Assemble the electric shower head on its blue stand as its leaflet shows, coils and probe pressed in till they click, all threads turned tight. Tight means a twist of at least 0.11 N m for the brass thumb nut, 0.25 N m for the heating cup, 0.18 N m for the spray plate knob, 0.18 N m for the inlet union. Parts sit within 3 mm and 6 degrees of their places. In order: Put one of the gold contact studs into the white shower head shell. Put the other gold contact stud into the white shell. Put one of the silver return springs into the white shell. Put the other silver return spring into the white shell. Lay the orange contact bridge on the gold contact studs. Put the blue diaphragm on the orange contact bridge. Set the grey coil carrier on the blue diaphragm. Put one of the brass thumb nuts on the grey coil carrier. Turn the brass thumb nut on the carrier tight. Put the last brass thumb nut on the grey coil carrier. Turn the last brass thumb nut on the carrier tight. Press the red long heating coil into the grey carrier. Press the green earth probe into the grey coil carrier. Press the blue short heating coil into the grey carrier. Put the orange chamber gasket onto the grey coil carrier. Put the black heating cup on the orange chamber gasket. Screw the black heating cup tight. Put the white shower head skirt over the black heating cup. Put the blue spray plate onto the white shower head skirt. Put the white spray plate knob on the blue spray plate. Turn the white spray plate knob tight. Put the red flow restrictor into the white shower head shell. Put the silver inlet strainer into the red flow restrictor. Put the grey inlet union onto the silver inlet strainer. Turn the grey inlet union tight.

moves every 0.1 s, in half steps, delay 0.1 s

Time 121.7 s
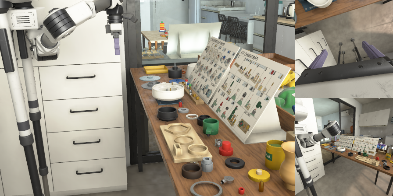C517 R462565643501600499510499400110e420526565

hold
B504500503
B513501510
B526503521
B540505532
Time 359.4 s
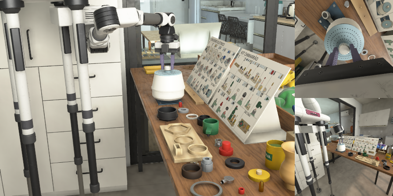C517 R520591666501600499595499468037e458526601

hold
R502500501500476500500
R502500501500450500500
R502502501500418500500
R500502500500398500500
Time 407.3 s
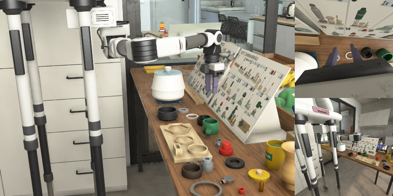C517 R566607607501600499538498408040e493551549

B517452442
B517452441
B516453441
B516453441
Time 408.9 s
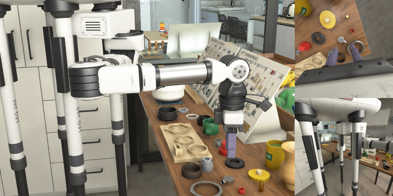C517 R550607465501600499486499401040e459551455

B502496495
hold
hold
hold
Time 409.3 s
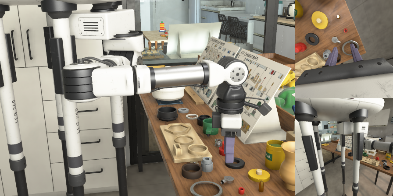C517 R549607462501600499485499401040e458551454

hold
R494506517500496500500
R489510538500490500500
R480518563500482500500
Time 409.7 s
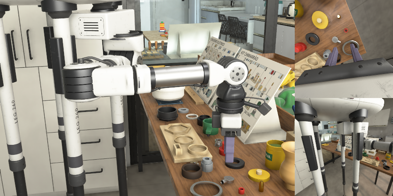C517 R548607464501600499487499401040e457551454

R474524580500476500500
R472526592500474500500
R473526590503474499500
R478528577503478499500
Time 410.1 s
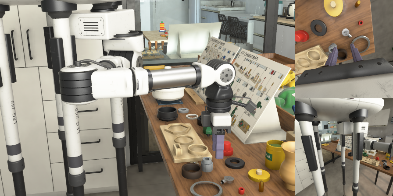C517 R543612480501600498503498400040e455553454

R483530555502484501500
R491524531
R495516513
R499508504
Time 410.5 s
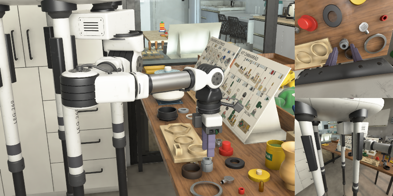C517 R540618490501600499512499401040e456556454

hold
R500500500500498500500
hold
R500500500500500500500
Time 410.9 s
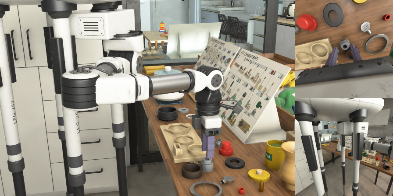C517 R540618490501600499513499401040e456556454

R500500500
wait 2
R501484498500502500500
R501472498500506500500
R501472498500518500500
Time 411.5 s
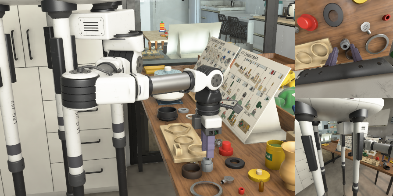C517 R540616490501600499512499401040e456554454

R498486499500530500500
R500496500500536500500
R500500500500538500500
R500500500500540500500
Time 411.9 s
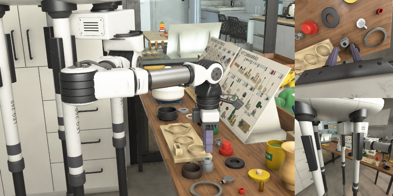C517 R540614490501600499491499400040e456553454

R500500500500540500500
R500500500500538500500
R500500500502538501500
R499500497502538501500
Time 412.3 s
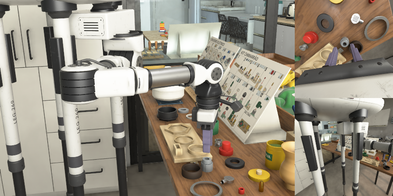C517 R540614490501600499464499407040e456552454

R499500497500538500500e497502501
R500500500500538500500
R500500500500540500500
R500498500500540500500
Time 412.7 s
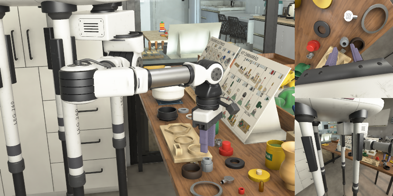C517 R539614490501600499440500420040e456552454

R500500500500538500500
R500500500500538500500
R500502500500538500500
R498500499500538500500
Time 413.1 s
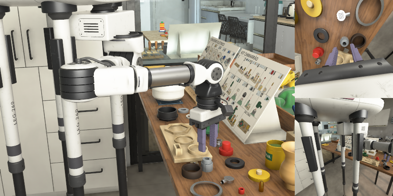C517 R539614490501600499420500439040e456551454

R498500499500538500500
R501500498500540500500
R500500500502540501500e496502499
R500500500502538501500
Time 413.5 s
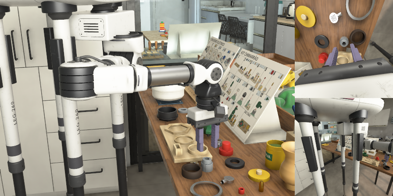C517 R539614489501600499407500464040e456550454

R500500500500538500500
R501500498500538500500
R500500500500538500500
R498500499500538500500
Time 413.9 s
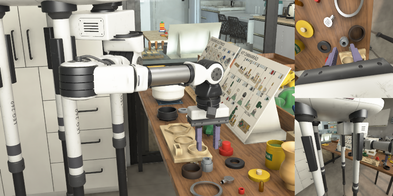C517 R539614489500600499400500490040e456550454

R500500500500538500500
R500500500500538500500
R500500500500538500500
R498500499500540500500
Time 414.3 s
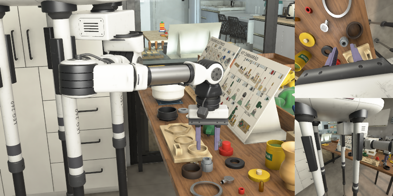C517 R539614489500600499401501517040e456548454

R498500499500540500500e498504499
R500500500500538500500
R500500500501538498500
R501500498500538500500
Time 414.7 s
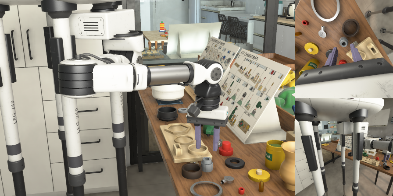C517 R539614489500600499410501544040e455549454

R501502498500538500500
R500512500500532500500
R500522500500526500500
R499522502502514501500
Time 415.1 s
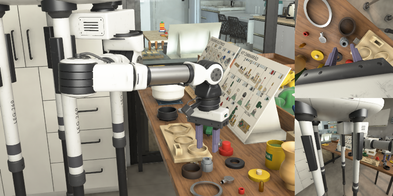C517 R539615489501600499424501564040e455549454

R500518500500506500500
R500510500
R500504500
hold
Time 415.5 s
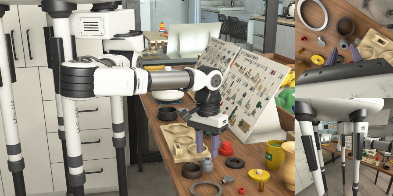C517 R539618489501600499427501568040e456550454

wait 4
R500516500
R501528503
R501532503503500499500
R500522500
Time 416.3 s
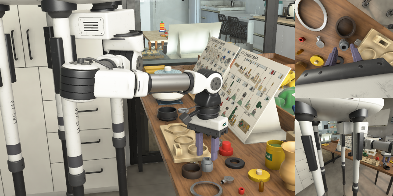C517 R539622489501600499427501568040e456552454

R498512499
R500504500
hold
R500500500498500499476
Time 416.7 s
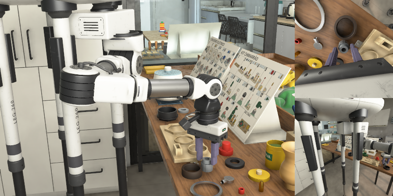C517 R539624489501600500427501568040e456553454

hold
hold
hold
hold
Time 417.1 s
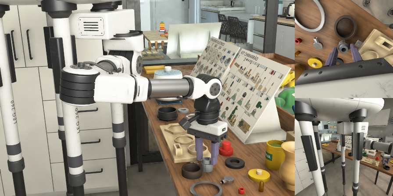C517 R539624489501600499427502568030e456553454

hold
hold
hold
R500484500
R500462500
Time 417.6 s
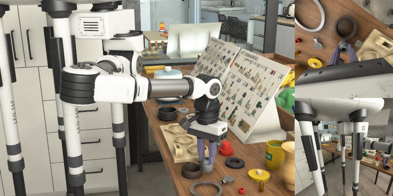C517 R539623489501600499427502568026e456553454

R502434505500498500500
R504418518500492500500
R509428552500482500500
R515452586500472500500
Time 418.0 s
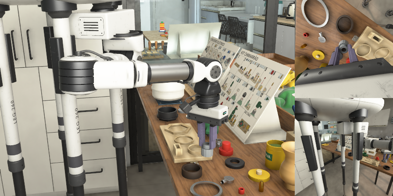C517 R540609494502600499423502563026e457545454

R518470606499466502500
R519476610501462503500
R519478610502462501500
R520480608502464501500
